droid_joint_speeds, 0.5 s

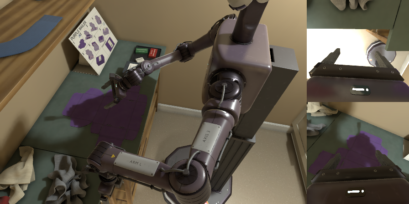R joints 39 16 -59 91 -15 -60 46, 606 59 965, 71 23 -67, 48 -85 21, 110. L joints 74 81 -93 95 -71 -4 102, 401 471 906, 0 0 -100, 0 -100 0, 110. Torso joints 804. Base. Camera 185 756 1823, 15 -64 -75, -96 -27 4

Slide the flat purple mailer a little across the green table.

[0.52, 0.49, -0.47, -0.06, -0.60, 1.06, 0.43, 0.00, 0.00, 0.00, 0.00, 0.00, 0.00, 0.00, 0.00, 0.00, 0.000, 0.000, 0.000, 0.000]
